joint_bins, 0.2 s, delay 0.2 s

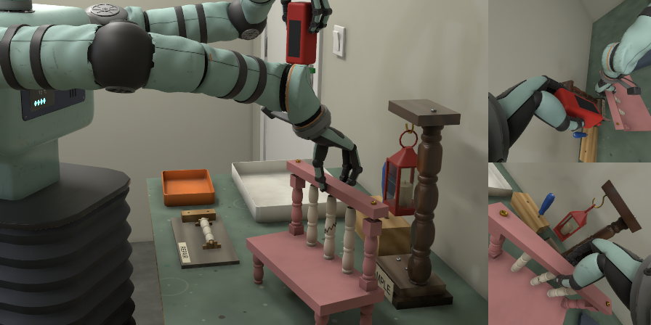R joints 97 21 -93 65 97 -47 43, 575 86 1051, 0 0 -100, 76 65 0, 23, tips 13 20 105, 18 55 106, 4 56 105. L joints 81 53 -29 103 120 -132 87, 489 170 1308, 0 3 -100, -96 29 1, 37, tips 11 -12 104, 17 -60 105, 3 -62 105. Torso joints 341. Base. Camera 786 -956 1415, -32 90 -30, 94 34 0

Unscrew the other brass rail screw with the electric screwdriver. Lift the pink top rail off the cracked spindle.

130 127 124 127 131 131 127 27 128 128 128 128 128 128 128 128 128 128 128 128 127 128 128 128 67 128 128 128 128 128 128 128 128 128 129 128 128 128
